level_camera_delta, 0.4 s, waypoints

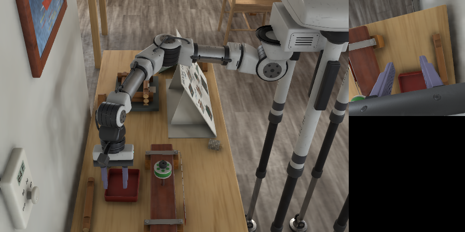R -147 920 823, 2 97 -24, -100 0 -5, 45. Base. Camera 1094, 2 63 78, 100 -3 0

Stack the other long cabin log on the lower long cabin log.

R407548620527497502500 B500500500
